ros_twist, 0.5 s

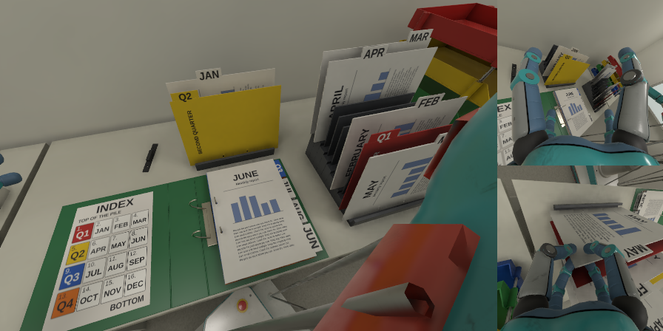R 42 -634 925, 18 39 -91, 91 29 30, 19, tips 0 -16 123, 16 0 123, 0 16 123, -16 0 123. L 450 90 1075, 31 -93 -18, 6 -17 98, 126, tips 0 73 123, 73 0 123, 0 -73 123, -73 0 123. Base. Head -40 52. Camera 133 -48 1215, 47 -40 -79, -64 -77 0

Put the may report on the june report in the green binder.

right_twist: {linear: {x: 0.000, y: 0.000, z: 0.000}, angular: {x: 0.00, y: 0.00, z: 0.00}}
right_gripper: {position: 0.007}
right_thumb: {thumb_x: 0.000, thumb_y: 0.012, thumb_z: 0.002}
right_index: {index_x: -0.018, index_y: 0.000, index_z: 0.000}
right_middle: {middle_x: 0.000, middle_y: -0.013, middle_z: 0.002}
right_ring: {ring_x: 0.018, ring_y: 0.000, ring_z: 0.000}
left_twist: {linear: {x: 0.000, y: 0.000, z: 0.000}, angular: {x: 0.00, y: 0.00, z: 0.00}}
left_gripper: {position: 0.126}
left_thumb: {thumb_x: 0.000, thumb_y: 0.000, thumb_z: 0.000}
left_index: {index_x: 0.000, index_y: 0.000, index_z: 0.000}
left_middle: {middle_x: 0.000, middle_y: 0.000, middle_z: 0.000}
left_ring: {ring_x: 0.000, ring_y: 0.000, ring_z: 0.000}
cmd_vel: {linear: {x: 0.000, y: 0.000}, angular: {z: 0.000}}
head: {pan: 0.00, tilt: 0.00}
